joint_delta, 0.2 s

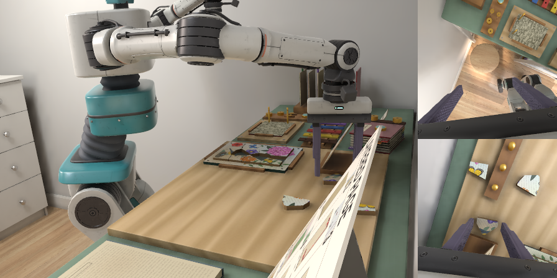R joints 95 51 -107 68 -82 79 125, 548 -403 851, 0 0 -100, -95 32 0, 71. L joints 111 69 -84 114 -72 110 -132, 370 329 1054, 0 0 -100, 0 -100 0, 128. Torso joints 330. Base. Camera 208 -1203 1203, 7 95 -30, 99 -9 -7

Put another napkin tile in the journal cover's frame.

R495499500501498495501500 B500500500
